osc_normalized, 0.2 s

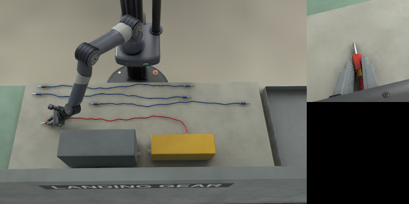R 536 -485 17, 9 -77 -63, -99 -13 1, 16. Base. Camera 1144 110 1547, -43 1 -90, 1 100 1

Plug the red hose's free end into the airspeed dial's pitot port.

[0.003, 0.038, 0.086, -0.007, -0.007, 0.014, 1.00, 0.000, 0.000, 0.000]
